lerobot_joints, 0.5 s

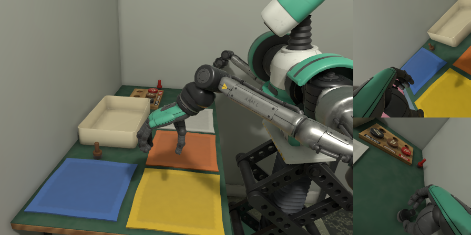R joints -25 31 66 111 59 -79 -16, 263 -619 53, -1 1 -100, 94 -35 -1, 33, tips 15 23 124, 24 71 125, 6 71 125, -10 40 66, -21 39 60. L joints 89 86 -69 134 75 -68 36, 441 252 196, 1 1 -100, -97 24 -1, 60, tips 15 -10 124, 21 -85 125, 4 -85 125, -12 -85 122, -27 -87 109. Torso joints 221. Base. Camera 409 823 557, 0 -90 -44, -100 -3 4
{"right_j1.pos": -25.4, "right_j2.pos": 30.8, "right_j3.pos": 66.4, "right_j4.pos": 110.9, "right_j5.pos": 58.7, "right_j6.pos": -79.1, "right_j7.pos": -15.8, "right_grip.pos": 34, "right_thumb_x.pos": 15.1, "right_thumb_y.pos": 23.3, "right_thumb_z.pos": 123.9, "right_index_x.pos": 23.7, "right_index_y.pos": 71.3, "right_index_z.pos": 125.1, "right_middle_x.pos": 6.1, "right_middle_y.pos": 71.0, "right_middle_z.pos": 124.9, "right_ring_x.pos": -10.0, "right_ring_y.pos": 40.2, "right_ring_z.pos": 66.2, "right_little_x.pos": -21.0, "right_little_y.pos": 39.0, "right_little_z.pos": 59.5, "left_j1.pos": 88.9, "left_j2.pos": 86.3, "left_j3.pos": -69.2, "left_j4.pos": 133.7, "left_j5.pos": 75.3, "left_j6.pos": -67.5, "left_j7.pos": 36.4, "left_grip.pos": 63, "left_thumb_x.pos": 14.9, "left_thumb_y.pos": -9.5, "left_thumb_z.pos": 124.4, "left_index_x.pos": 20.8, "left_index_y.pos": -84.6, "left_index_z.pos": 125.4, "left_middle_x.pos": 4.3, "left_middle_y.pos": -84.6, "left_middle_z.pos": 125.3, "left_ring_x.pos": -12.2, "left_ring_y.pos": -85.4, "left_ring_z.pos": 121.5, "left_little_x.pos": -27.1, "left_little_y.pos": -86.8, "left_little_z.pos": 109.4, "t1.pos": 220.7, "forward.pos": 0.0, "left.pos": 0.0, "turn_left.pos": 0.0}

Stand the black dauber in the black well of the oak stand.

{"right_j1.pos": -25.4, "right_j2.pos": 30.5, "right_j3.pos": 66.2, "right_j4.pos": 110.8, "right_j5.pos": 58.5, "right_j6.pos": -78.7, "right_j7.pos": -16.0, "right_grip.pos": 27, "right_thumb_x.pos": 15.0, "right_thumb_y.pos": 26.7, "right_thumb_z.pos": 123.9, "right_index_x.pos": 23.7, "right_index_y.pos": 67.4, "right_index_z.pos": 125.1, "right_middle_x.pos": 6.1, "right_middle_y.pos": 67.1, "right_middle_z.pos": 124.9, "right_ring_x.pos": -10.1, "right_ring_y.pos": 41.0, "right_ring_z.pos": 66.0, "right_little_x.pos": -20.5, "right_little_y.pos": 39.0, "right_little_z.pos": 59.6, "left_j1.pos": 88.9, "left_j2.pos": 86.3, "left_j3.pos": -69.2, "left_j4.pos": 133.7, "left_j5.pos": 75.3, "left_j6.pos": -67.5, "left_j7.pos": 36.4, "left_grip.pos": 63, "left_thumb_x.pos": 15.2, "left_thumb_y.pos": -8.9, "left_thumb_z.pos": 124.4, "left_index_x.pos": 20.8, "left_index_y.pos": -84.6, "left_index_z.pos": 125.5, "left_middle_x.pos": 4.2, "left_middle_y.pos": -84.4, "left_middle_z.pos": 125.2, "left_ring_x.pos": -12.2, "left_ring_y.pos": -85.2, "left_ring_z.pos": 121.5, "left_little_x.pos": -27.1, "left_little_y.pos": -86.9, "left_little_z.pos": 109.4, "t1.pos": 220.7, "forward.pos": 0.0, "left.pos": 0.0, "turn_left.pos": 0.0}
